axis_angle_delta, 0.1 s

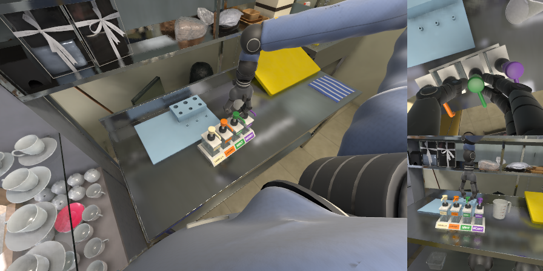R 588 -423 216, 0 0 -100, -17 -98 0, 26, tips 0 -25 176, 15 23 177, -15 23 178. Head -24 53. Camera 123 -38 806, 55 -23 -80, -40 -92 0

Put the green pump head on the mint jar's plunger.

position: -0.1 0.0 -0.2; rotation: 0.30 0.16 -0.94 0.1; gripper: 1.1; thumb: 0.0 0.7 -0.2; index: 0.0 -0.5 -0.1; middle: 0.0 -0.5 -0.1
head: 0.0 -0.1
